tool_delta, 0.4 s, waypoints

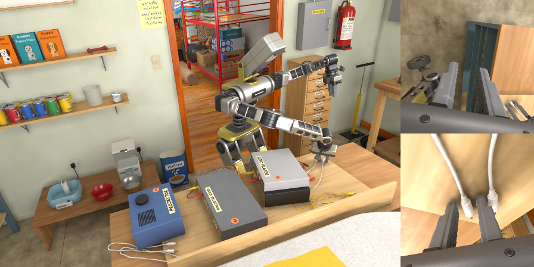R 587 872 1224, 19 92 35, -88 0 48, 24. L 742 624 1539, 14 99 -9, 19 -12 -98, 25. Base. Camera 897, -5 47 88, 99 10 0

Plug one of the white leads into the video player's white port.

R500500501500500500476 L500500500 B500500500
